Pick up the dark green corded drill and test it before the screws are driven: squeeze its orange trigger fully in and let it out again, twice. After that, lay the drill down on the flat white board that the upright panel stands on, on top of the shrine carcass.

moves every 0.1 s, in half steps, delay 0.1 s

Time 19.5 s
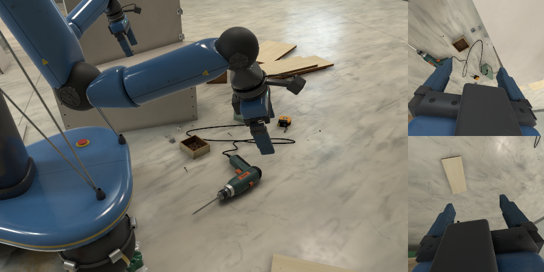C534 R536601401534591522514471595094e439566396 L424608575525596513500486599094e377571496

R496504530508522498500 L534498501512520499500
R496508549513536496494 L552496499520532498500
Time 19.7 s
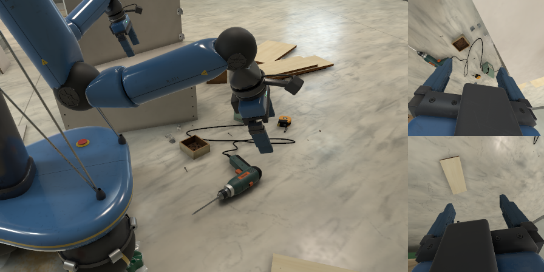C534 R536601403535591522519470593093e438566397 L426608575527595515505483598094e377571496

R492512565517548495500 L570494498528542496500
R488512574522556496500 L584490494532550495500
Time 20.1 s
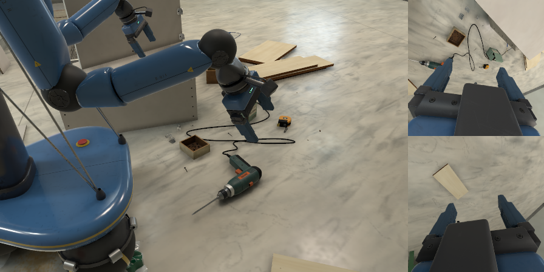C534 R534604418546587519551456574088e430569401 L443606574535590524536463586094e376571496

R482514574529558500500 L592488479534556496500
R482516574529558500500 L595488476533556499500
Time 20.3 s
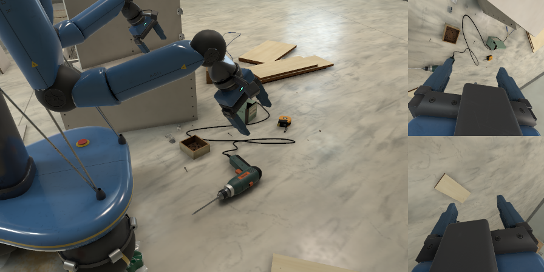C534 R532605424549585518562451561084e426570402 L450605573540588527549455575094e375571498

R482520574530556502500 L595490475533556499500
R481524576531556506496 L594492471534556501500
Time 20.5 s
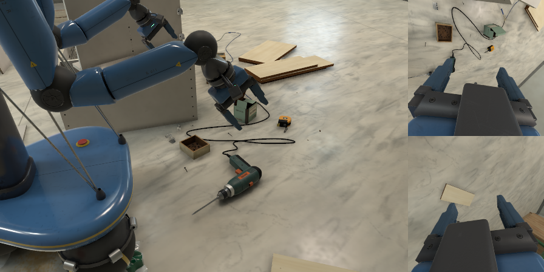C534 R530607434554583515575444535084e423570403 L463604569548583529566444551094e376571500

R480530581530556510500 L595492468534556503500
R478534583531554512500 L596492466534556503500
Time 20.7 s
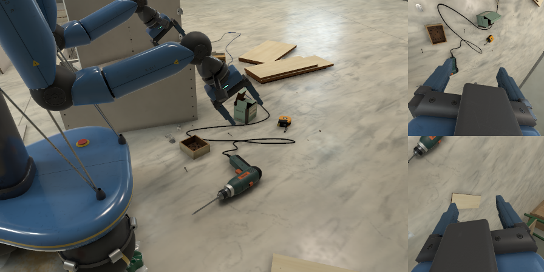C534 R528610443555583513582444511080e422570404 L474603566553580529575440529094e378571502

R477538586529554514500 L596494466535556504500
R475540586526554517496 L596496464535554506500
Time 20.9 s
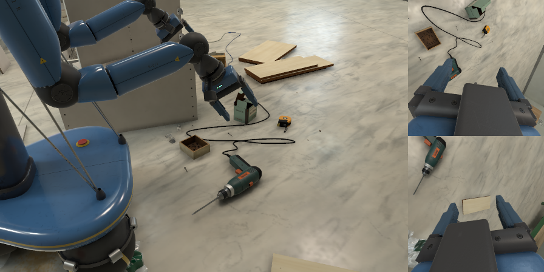C534 R525614452553584511585448488080e423570407 L484603562558577527579439504094e382571504

R471540588523556520500 L596498464535554506500
R464542585519556522500 L594498464534554509500
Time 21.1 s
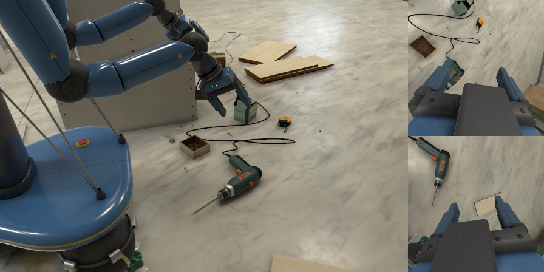C534 R522619462549587508583456466076e426569411 L495602558561575526579443480094e387571507

R463536580514552521500 L593498462534554509500
R464528569510548520496 L591498463534554509500
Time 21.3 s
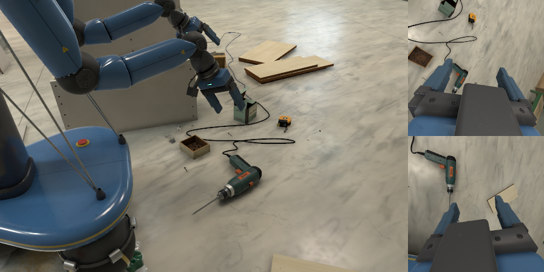C534 R518624472543590503577465446076e431567417 L505602554563574523575450456094e394570509

R469520551506538515500 L589498464534554511500
R478512531505524509500 L587498464534554511500
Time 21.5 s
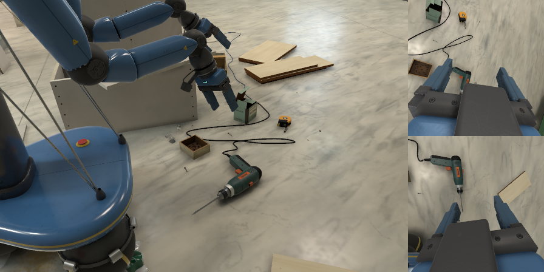C534 R514626479538593499568472433072e434565423 L516602550565574519565460436094e401569511

R488504516502512506500 L577498465532552509500
R495500506501504504500 L566498470527546507500
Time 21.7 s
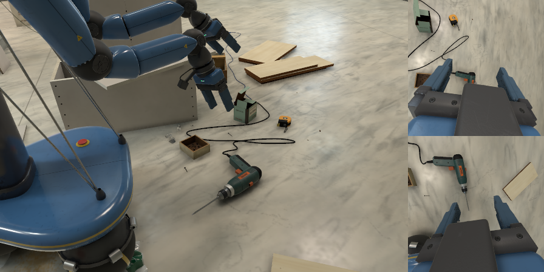C534 R512628481535594497564474427072e436563426 L525602546565574516551472419094e409566513

L550498479520534505500
L532496487513522502500
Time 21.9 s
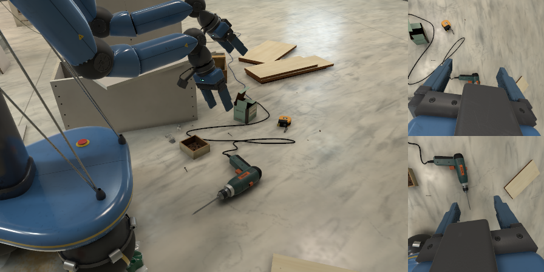C534 R512628482534594497563475427072e436563427 L532602543566574512538481409094e415564514

L514498492507512502500
hold
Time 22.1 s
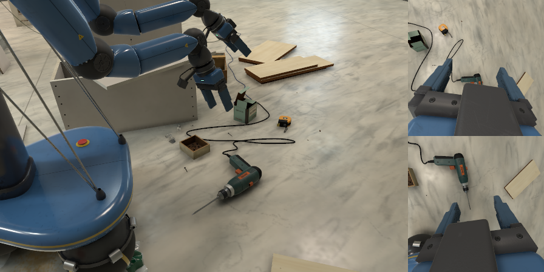C534 R512628482534594497563475427072e436563427 L535602542566575511532486406094e419562514

hold
hold
R500502500
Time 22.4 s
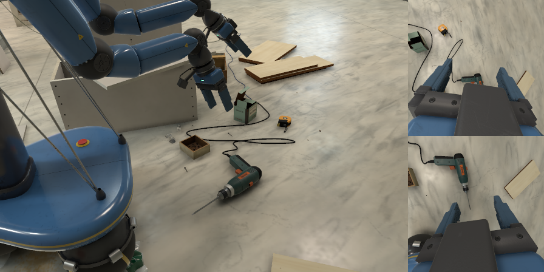C534 R512628482534594497563475427072e436563427 L535602542565575510531486406094e419562514

R500508500e500508500 L500506500e500508500
R500514500e500518500 L500516500e500518500
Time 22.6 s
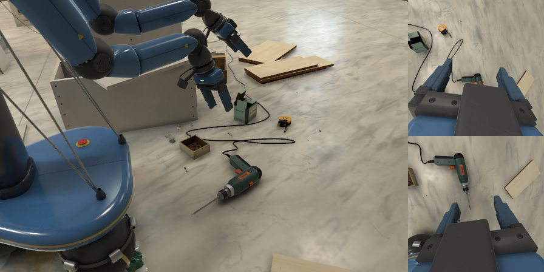C534 R512628482534594497563475427072e436563427 L535602542565575510531486406094e419562514

R500522500e500526500 L500524500e500526500
R500530500e500532500 L500530500e500532500
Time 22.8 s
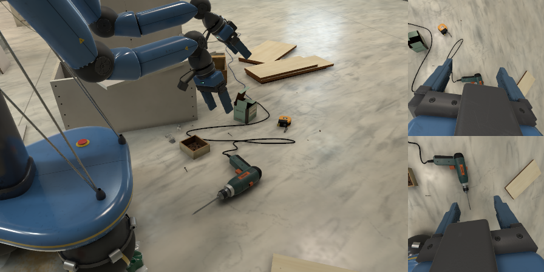C534 R512630482534594497563475427072e436565427 L535605542565575510531486406094e419564514

R500538500e500538500 L500538500e500538500
R500544500e501540502 L500544500e500542500
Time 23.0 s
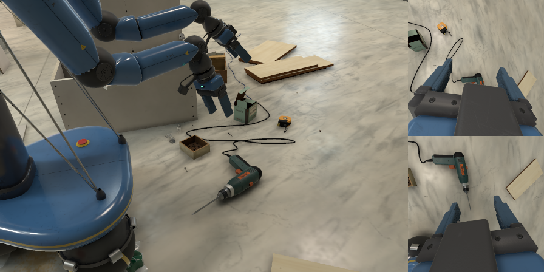C534 R512634482534594497564475427072e436568427 L535609542565575510531486406094e419567514

R500550500e501540502 L500550500e498542501
R500548500e501540502 L500548500e498542501
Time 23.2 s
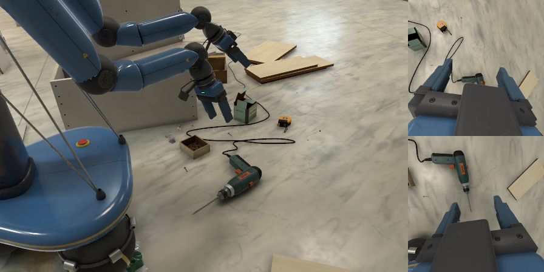C534 R512640482534594497563475427072e436572427 L535614542565575510531486406094e419572514

R500544500e500540500 L500544500e498542501
R500540500e500540500 L500540500e500542500
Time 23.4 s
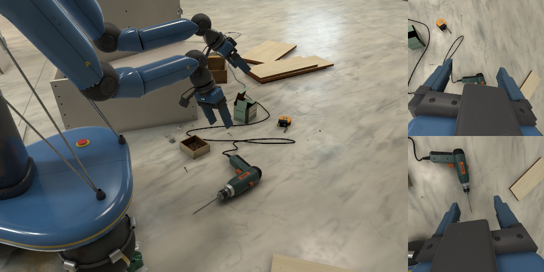C534 R512645482534594497564475427072e436577427 L535619542566575510531486406094e419576514

R500540500e500540500 L500538500e500540500
R500536500e500540500 L500536500e500540500
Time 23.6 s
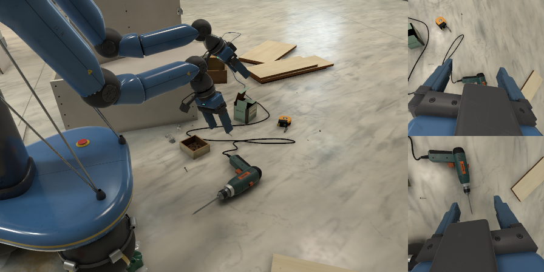C534 R512650482534594497564475427072e437582427 L535624542566575510531486406094e419581514

R500538500e500540500 L500538500e500540500
R500542500e500540500 L500540500e498540501
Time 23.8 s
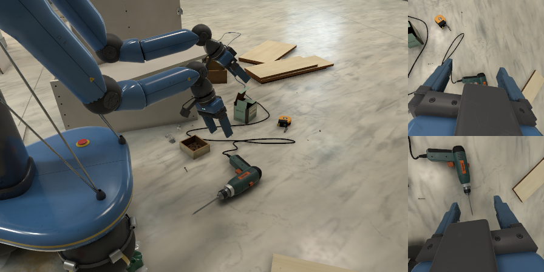C534 R512654482534594497563475427072e437586427 L535628542565575510531486406094e419585514

R500540500e500540500 L500540500e498540501
R500536500e500540500 L500538500e498540501
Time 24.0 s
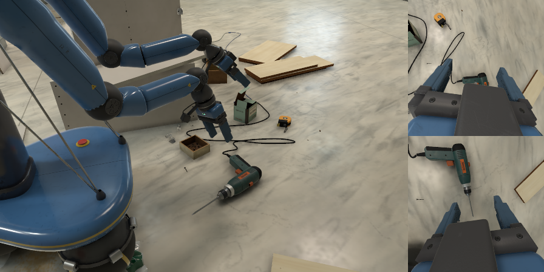C534 R512659482534594497564475427072e437590427 L535633542566575510531486406094e419590514

R500538500e500540500 L500540500e498540501
R500540500e500540500 L500538500e498542501
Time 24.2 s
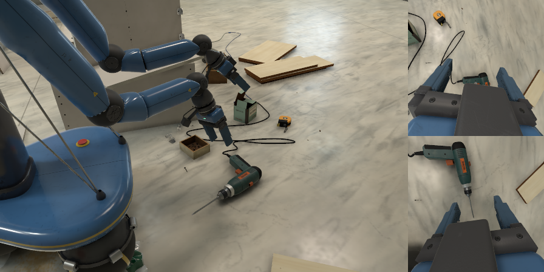C534 R512663482534594497563475427072e437595427 L535637542566575510531486406094e419594514

R500538500e500542500 L500538500e498542501
R500540500e500542500 L500540500e498542501
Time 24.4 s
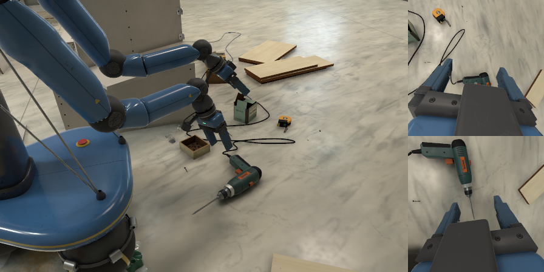C534 R512667482534594497563475427072e437599427 L535642542566575510531486406094e419599514

R500544500e500542500 L500542500e498542501
R500540500e500542500 L500540500e498542501
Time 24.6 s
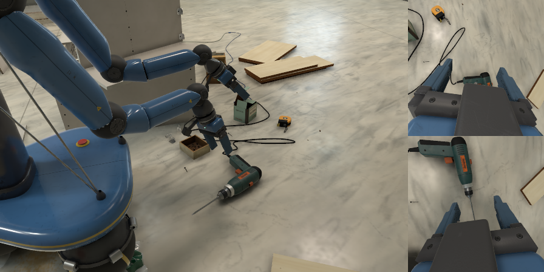C534 R512672482534594497564475427072e437604427 L535647542566575510531486406094e419604514

R500540500e500542500 L500540500e498542501
R498542501e500542500 L500540500e498542501
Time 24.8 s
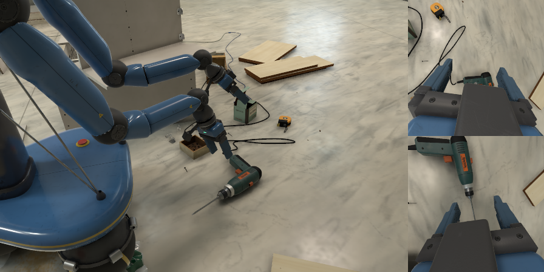C534 R512677482534594497563475427072e437609427 L535651542566575510531486406094e419608514

R500542500e500542500 L500542500e498542501
R500540500e500542500 L500540500e498542501
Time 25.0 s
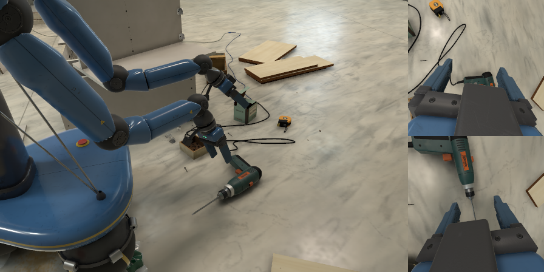C534 R512682482534594497564475427072e437613427 L535656542566575510531486406094e419613514

R500540500e500542500 L500542500e498542501
R500540500e500542500 L500540500e498542501
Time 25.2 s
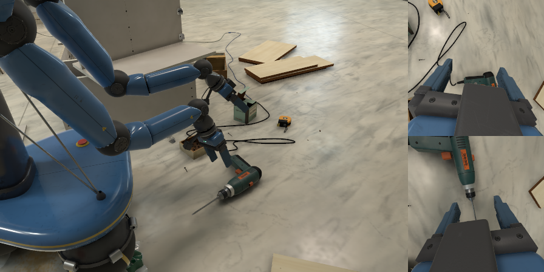C534 R512686482534594497563475427072e437618427 L535660542566575510531486406094e419618514

R500542500e500542500 L500542500e498542501
R500540500e500542500 L500540500e498542501
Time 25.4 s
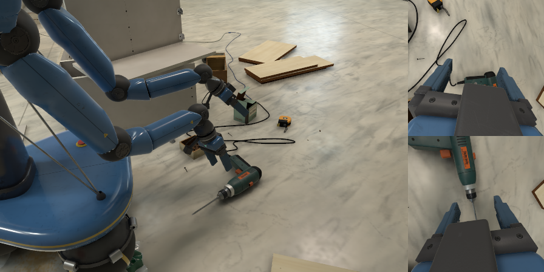C534 R512691482534594497564475427072e437623427 L535665542566575510531486406094e419622514

R500540500e500542500 L500540500e498542501
R500542500e500542500 L500540500e498542501
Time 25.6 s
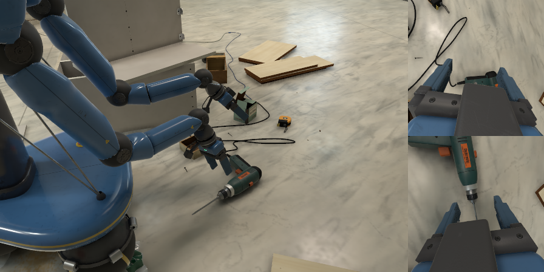C534 R512695482534594497563475427072e437628427 L535670542566575510531486406094e419627514

R500540500e500542500 L500540500e498542501
R500532500e498542499 L500532500e500542500
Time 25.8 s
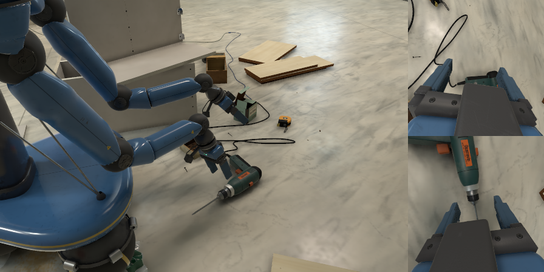C534 R512700482534594497564475427072e437632427 L535674542566575510531486406094e419632514

R500524500e498538499 L500524500e500536500
R500516500e499524498 L500516500e500524500
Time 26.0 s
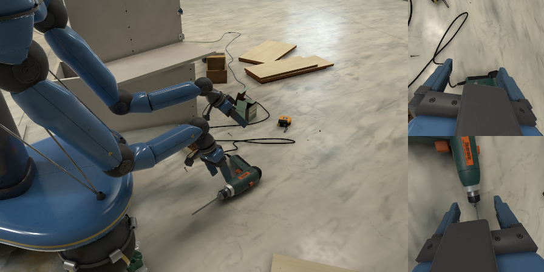C534 R512703482534594498563475427072e436637427 L535678542566575510531486406094e419636514

R500508500 L500508500
hold
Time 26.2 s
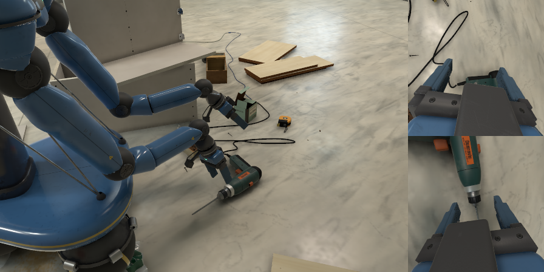C534 R512705482534594498564475427072e436640427 L535679542566575510531486406094e419639514

hold
hold
